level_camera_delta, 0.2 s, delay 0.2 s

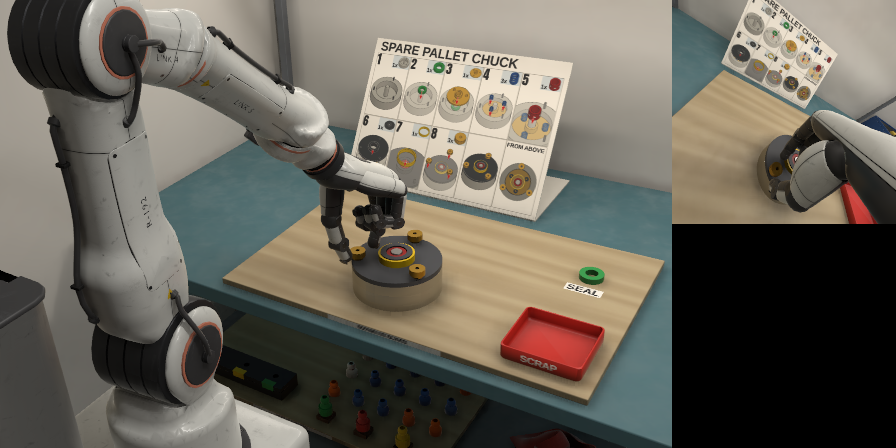R -1 680 1148, 0 100 0, 75 0 66, 21, tips 21 36 176, 22 98 178, 9 60 101, -14 59 90, -31 57 82. Base. Camera 776, -3 49 87, 100 6 0

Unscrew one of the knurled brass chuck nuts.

R499491500499556500501t500500500i500500500m500501503r500498504l501500502
